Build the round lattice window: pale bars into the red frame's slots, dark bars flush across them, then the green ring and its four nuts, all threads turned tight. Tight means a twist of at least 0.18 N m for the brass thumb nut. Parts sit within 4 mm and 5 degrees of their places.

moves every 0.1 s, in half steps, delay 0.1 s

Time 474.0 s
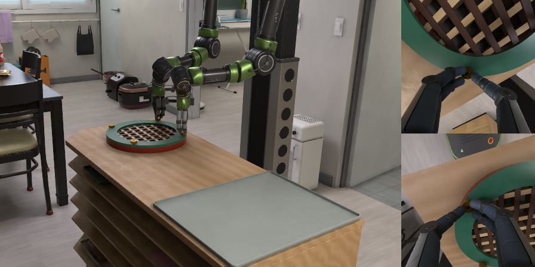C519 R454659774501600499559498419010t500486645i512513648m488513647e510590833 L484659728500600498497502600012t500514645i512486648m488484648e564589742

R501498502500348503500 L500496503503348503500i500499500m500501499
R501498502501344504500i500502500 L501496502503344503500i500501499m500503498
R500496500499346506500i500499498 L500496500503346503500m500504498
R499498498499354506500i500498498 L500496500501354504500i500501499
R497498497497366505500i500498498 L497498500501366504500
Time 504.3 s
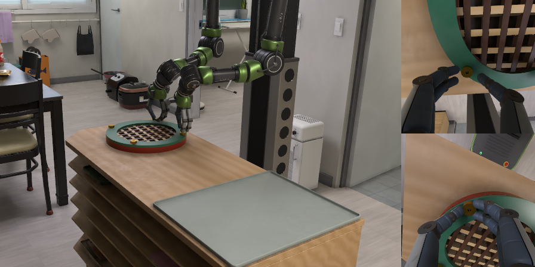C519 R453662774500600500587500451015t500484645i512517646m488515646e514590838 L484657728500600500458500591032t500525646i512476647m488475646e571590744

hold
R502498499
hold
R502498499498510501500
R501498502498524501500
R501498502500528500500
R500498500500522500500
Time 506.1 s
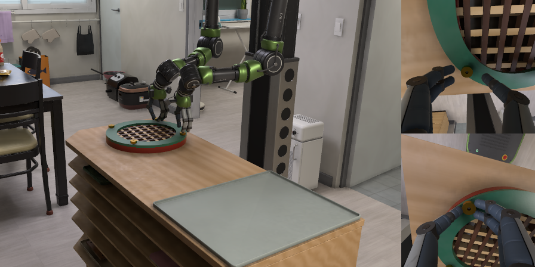C519 R453662774500600500580500440022t500480645i512521647m488518646e512590836 L483657728500600500458500591049t500534646i512467647m488468646e571590744

R503476503t500485500i500512500m500514501 L503476500
R502456506m500512500 L504456499
R501444517t500495500 L515454496
R498442535 L532460489
R496438568 L565462475
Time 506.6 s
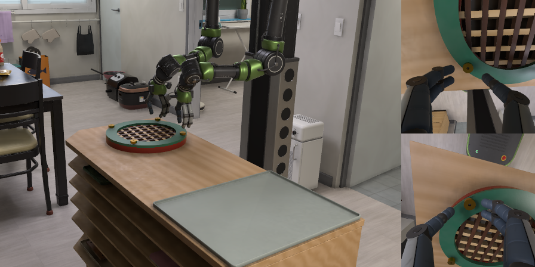C519 R453655776500600500580500440049t500466645i512532647m488532646e514590838 L485651727500600500458500591050t500534646i512467647m488467646e573590745

R495434600m500501500 L593456462
R492430623 L614450453
R492434629 L618448452
R494446609 L600456461
R495462579 L574468470
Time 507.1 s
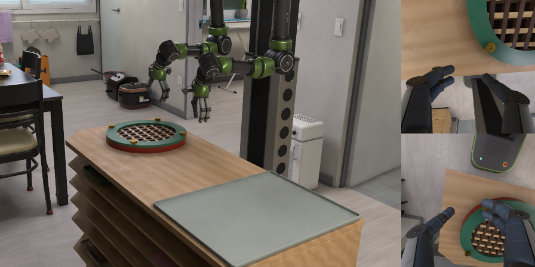C519 R452642798500600499580500440049t500466646i512533647m488533646e526588850 L505642718499600500458500591050t500534646i512467647m488467646e584590751

R497478544 L543482483
hold
L507498496
R500498503
hold
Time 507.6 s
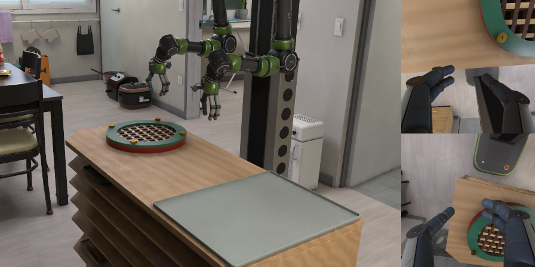C519 R451639803500600500580500440049t500466646i512533647m488533646e529587851 L510640716500600500458500591050t500534646i512467647m488467646e586590753

hold
hold
hold
hold
hold
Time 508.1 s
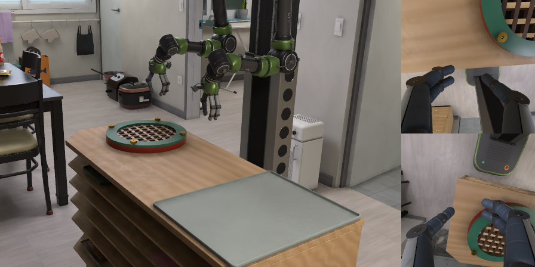C519 R451639804500600500580500440049t500466646i512533647m488533646e529587851 L510640716500600500458500591050t500534646i512467647m488467646e586590753

hold
hold
hold
hold
hold
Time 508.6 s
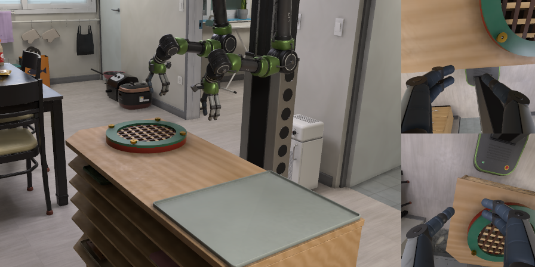C519 R451639804500600500580500440049t500466646i512533647m488533646e529587851 L510640716500600500458500591050t500534646i512467647m488467646e586590753

done
